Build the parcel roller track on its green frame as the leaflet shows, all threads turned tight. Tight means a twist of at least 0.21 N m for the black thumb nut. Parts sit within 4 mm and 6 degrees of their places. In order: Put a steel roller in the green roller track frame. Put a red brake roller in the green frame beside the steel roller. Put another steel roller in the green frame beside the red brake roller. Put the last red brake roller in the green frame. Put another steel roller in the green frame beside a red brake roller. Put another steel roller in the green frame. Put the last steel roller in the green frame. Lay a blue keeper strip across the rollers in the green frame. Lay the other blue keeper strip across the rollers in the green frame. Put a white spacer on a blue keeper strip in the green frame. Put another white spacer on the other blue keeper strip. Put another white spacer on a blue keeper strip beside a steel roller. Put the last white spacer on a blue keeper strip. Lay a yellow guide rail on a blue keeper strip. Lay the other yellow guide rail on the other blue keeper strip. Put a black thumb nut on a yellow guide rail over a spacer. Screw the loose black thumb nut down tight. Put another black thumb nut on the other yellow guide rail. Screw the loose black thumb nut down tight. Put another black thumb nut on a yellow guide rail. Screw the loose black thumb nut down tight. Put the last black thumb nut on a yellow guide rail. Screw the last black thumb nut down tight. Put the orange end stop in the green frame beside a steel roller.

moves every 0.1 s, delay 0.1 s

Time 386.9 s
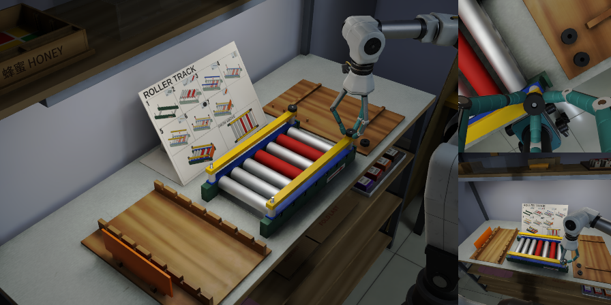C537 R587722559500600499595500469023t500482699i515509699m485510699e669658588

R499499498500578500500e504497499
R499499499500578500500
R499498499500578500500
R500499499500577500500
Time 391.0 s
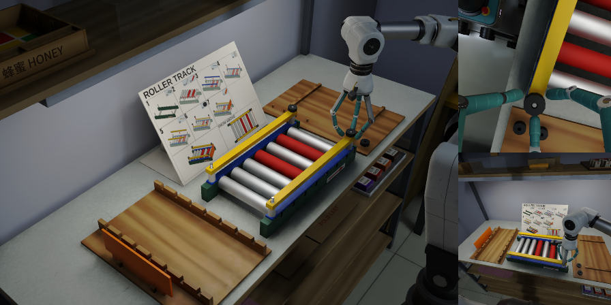C537 R586722559501600500433500574036t500475700i521512699m479513700e668660589

R500499499500423500500e505503500
R500498499500436500500
R500498499501460500500
hold
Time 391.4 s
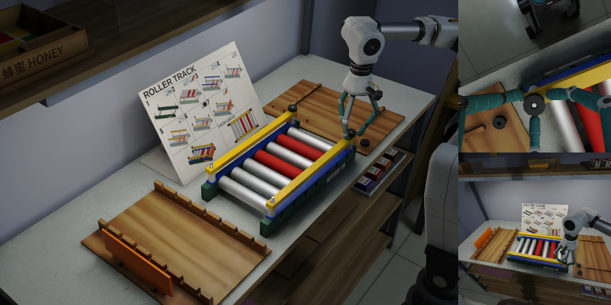C537 R586722559500600500400500501036t500475700i521512699m479513700e668660589

R500499498
R500499498500499500500
hold
hold
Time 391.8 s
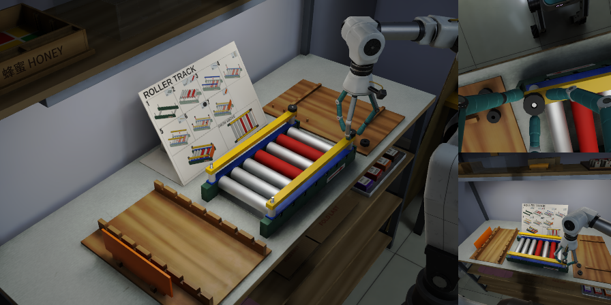C537 R586722559500600501400500492036t500475700i521512699m479513700e668660589

R500499499500502500500t500503500i498499500m503498500
R501499499500504500500t500506500i496498500m504497500
R501499499500506500500m504497500
R500499498500512500500t500503500i496498500m503498500
R500499498500531500500t500504499i497498499m504498499
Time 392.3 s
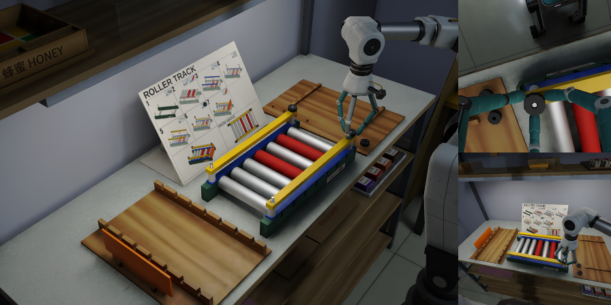C537 R586722559500600500400500496028t500480700i518510699m482510700e669661589

R499499498500552500500t500508497i492495497m509495497e502497499
R500499499500568500500t500510496i489495496m511493495
R500498499500575500500i489497497m510492496
R500498499500577500500
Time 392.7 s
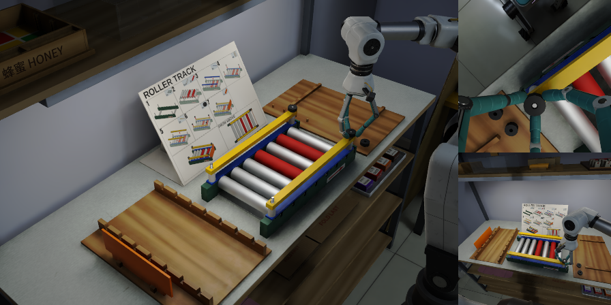C537 R586722559501600500410501543024t500482699i517508699m484510699e668660589

R500498499500577500500i488497497m510491496
R500498499500577500500e505499499
R500498499501577500500
R500498498500578500500i488497496
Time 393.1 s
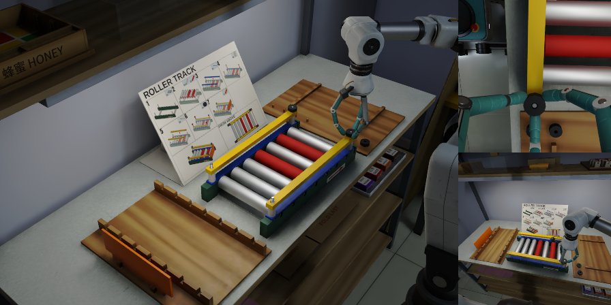C537 R586722559501600499466501594024t500482699i517508699m484510699e669660589

R501498498500578500500t500509497m511491495e504497498
R501498498500578500500
R501498498500577500500
R501498498500577500500
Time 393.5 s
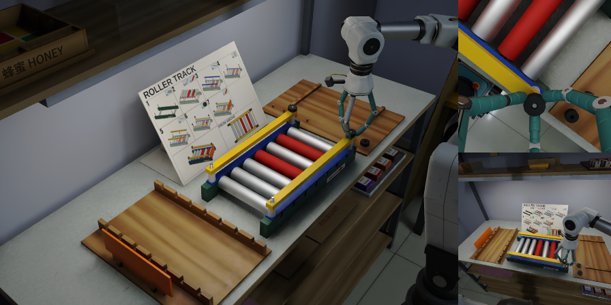C537 R586722559500600499562500579024t500482699i516508699m484509699e669659588

R500498498500577500500e504497499
R500498498500577500500i487497496m511490496
R500498498500577500500
R500498498500578500500
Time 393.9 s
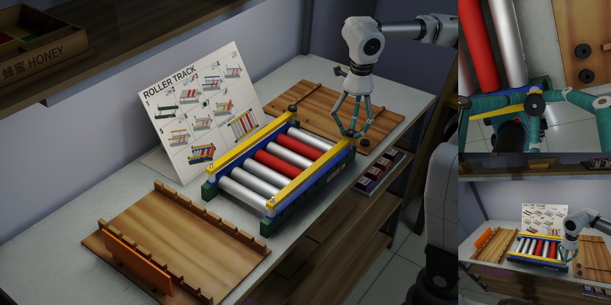C537 R586722559500600499600500502024t500482698i516509699m484509699e670658588

R500498498500578500500e504497499
R500498497500578500500
R500498497500577500500
R500498498500577500500
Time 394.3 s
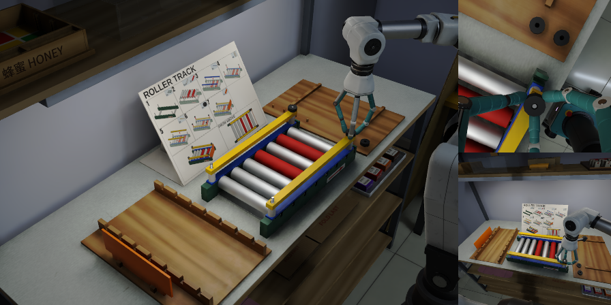C537 R586722559499600500563500423024t500482698i516509699m484509699e670657588

R499498498500577500500
R499498498500577500500e501497499
R499498498500578500500
R499498498500578500500
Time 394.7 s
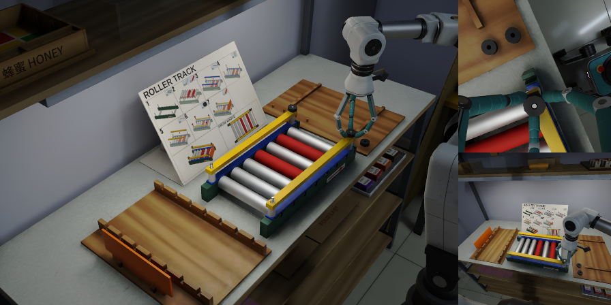C537 R587723559500600500480500402024t500482698i516509698m484509699e670657588

R499498498500574500500
R499498499500552500500
R499498499500528500500t500509498i487498496m512491495
hold
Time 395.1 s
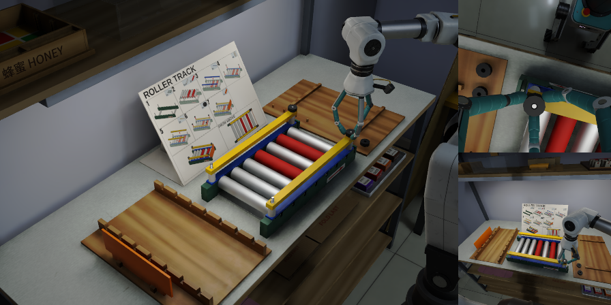C537 R586723559500600500414500449024t500482698i516509698m484509699e669656588

hold
hold
hold
R500498499501495500500t500504499i494499498m506495498
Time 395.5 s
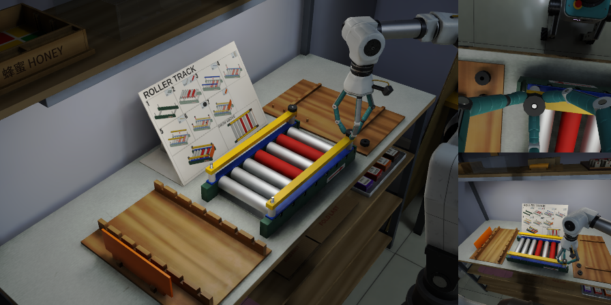C537 R586723559500600500410500456024t500482699i516509698m484509699e669657588

R500498499501486500500t500501500i500500501m500500501
R500498499500465500500t500499500i501500500m499501500e505500499
R499498499500446500500t500498500i501501500m499501500
R500499499500432500500i502501499m499501499
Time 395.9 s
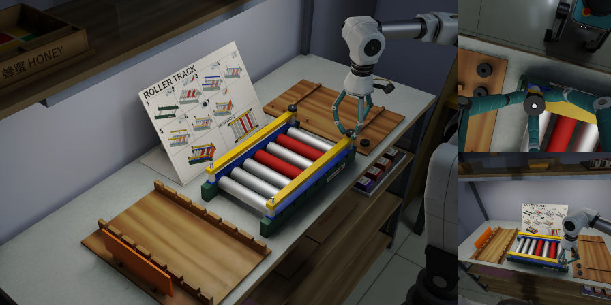C537 R586722559500600500422500437027t500480699i517510699m482509700e669657588

R500499498500426500500t500498500i502501500m498501500e504501499
R501499498500425500500i502501500m498501500
R500499498500424500500
R500499499500424500500t500498500i501501500m498501500
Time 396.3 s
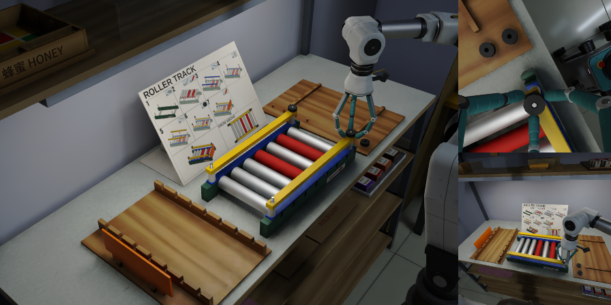C537 R586722559500600500495500400032t500478699i519511699m480510699e670657588

R500499499501424500500i502501500m499501500
R500499499501424500500i502501501m499501500e505502500
R501499498500424500500t500499500
R501499498500424500500
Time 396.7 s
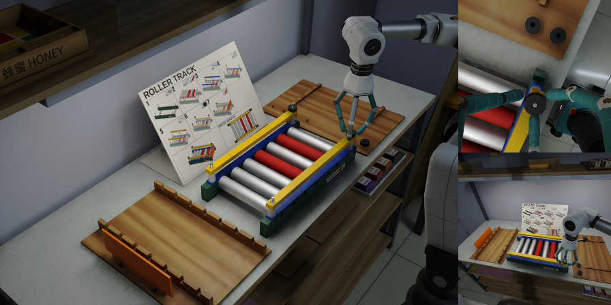C537 R586722559500600500566500425035t500476699i521512699m479511699e669658588

R500498499500424500500m500501500
R500498499500424500500e502501499
R500499499500425500500
R500499498500425500500
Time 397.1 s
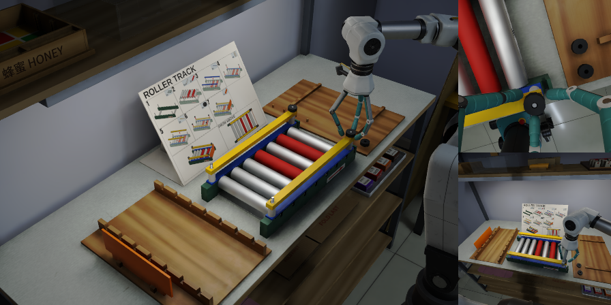C537 R586722559500600499599500514037t500475699i522513700m479512699e669659588

R500500498500424500500
R500499499500424500500
R500499499500424500500e504502500
R500498498500424500500
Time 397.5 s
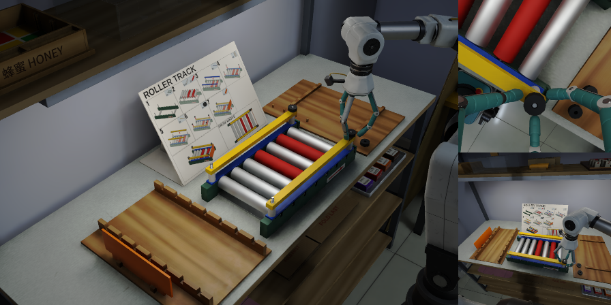C537 R586723559501600499552500585037t500475699i522513700m479513699e669659589

R500498498500424500500
R500498498500424500500e504502500
R500499498500424500500
R500499498500424500500
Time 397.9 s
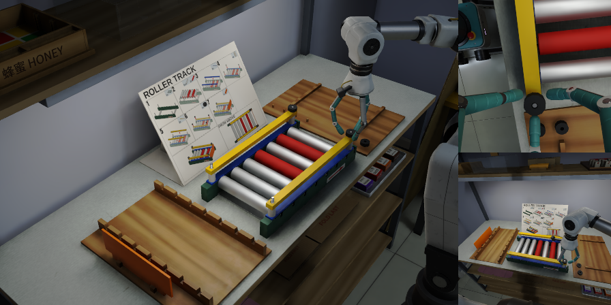C537 R586722559501600500468500595037t500475699i522513700m479513699e669660589

R500499498500428500500e502501499
R500499499500449500500
R500499499500472500500
hold
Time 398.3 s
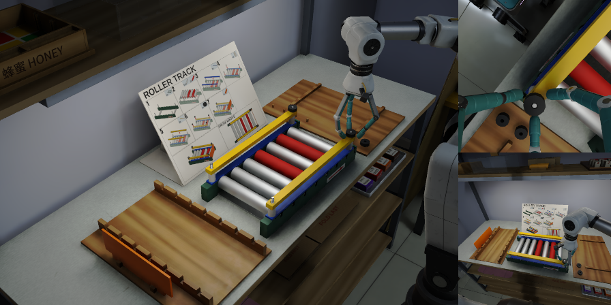C537 R586722559500600500412500548037t500475699i522513700m479513699e668660589

hold
hold
hold
R500498498500502500500t500505500i495497500m504497500
R500498498500504500500
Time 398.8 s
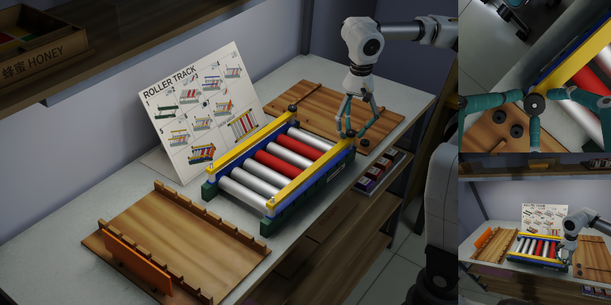C537 R586722559501600500410501544037t500475699i522513700m479513699e668660589

R500498498500506500500t500505500i495497500m504498500
R500498499501512500500i497498499m503498499
R500498499501530500500t500506498i492495497m508495497
R500499499500551500500t500509497i487493495m513492496
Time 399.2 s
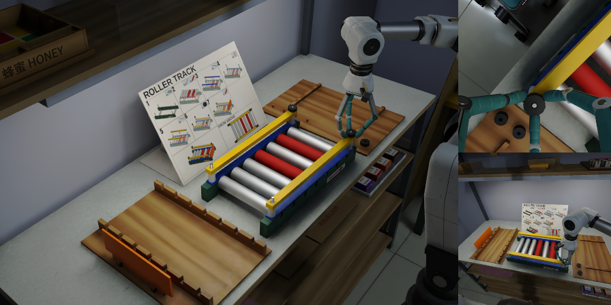C537 R586722559501600500413501550027t500481699i517510700m482510699e668660589

R501499498500566500500t500510497i486493495m512492496
R501498498500572500500m511491496e506497499
R500498498500574500500t500509497
R500498498500574500500
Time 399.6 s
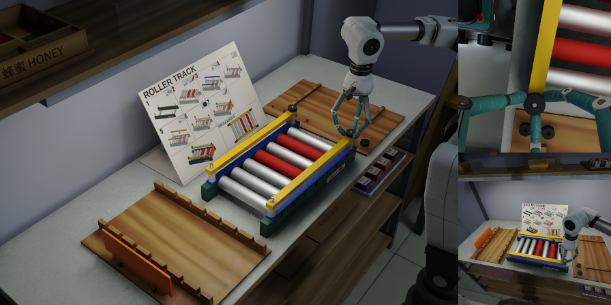C537 R586722559501600500462501592024t500482699i516509699m485510699e668660589

R500499498500575500500
R500499498500575500500
R500498498500575500500e507498499
R500498498501575500500
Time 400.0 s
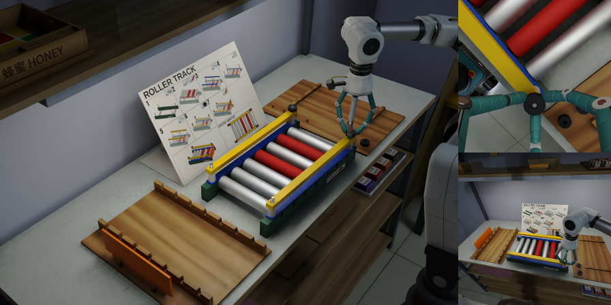C537 R586722559501600499545501589024t500482699i516509699m485510699e669659589

R500498498501574500500
R500498498501574500500
R500499498500574500500m510489495e506498499
R500499498500571501500
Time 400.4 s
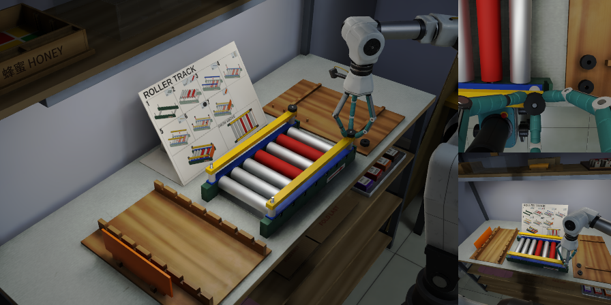C537 R586722559500600500597500524024t500482699i516509699m485510699e669659589

R500498498500551500500
R500498498500528500500
Ri486496495m509489496
hold
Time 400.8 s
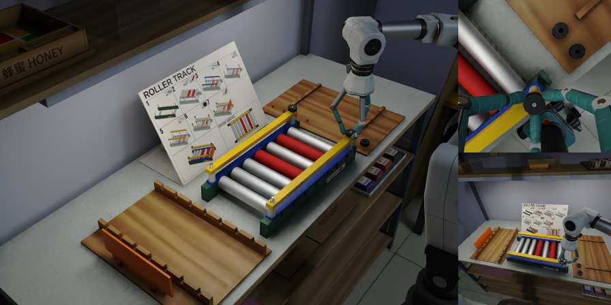C537 R586723559500600499592500461024t500481699i517508699m485510699e670658588

R500498499
hold
hold
R500498499500502500500t500514496i481493494m513485494
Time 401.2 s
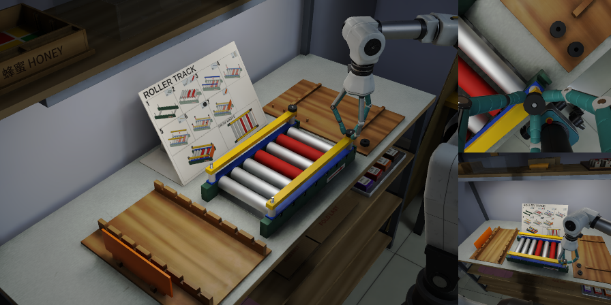C537 R586723559500600499591500459024t500482699i516508699m485510699e670658588

R499498499500503500500t500527489i465484484m530476484
R499498499500507500500t500541480i449474469m546467470
R499498498501511500500t500541480i449473469m547466469
R500497498501516500500
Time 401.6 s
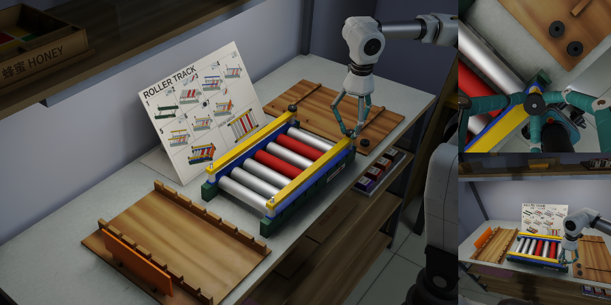C537 R586723559500600499590500457022t500483698i515509699m485510698e670658588

R500497498501521500500i450471468m546465468
R500497498500524500500
R500497498500525500500
R500497498500525501500
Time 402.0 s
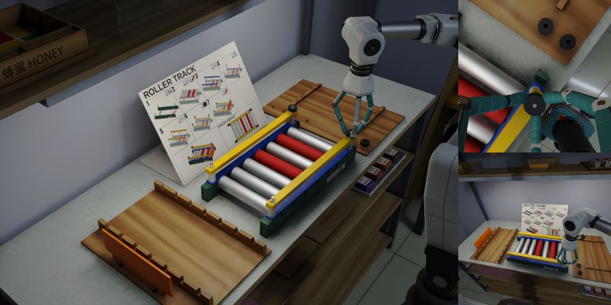C537 R586723559500600500578500438021t500483697i514509698m486510698e669658588

R500497498500525501500m545464469
R500497499500525500500e505498499
R500497499500525500500
R500497499500525500500i448474468m543463469
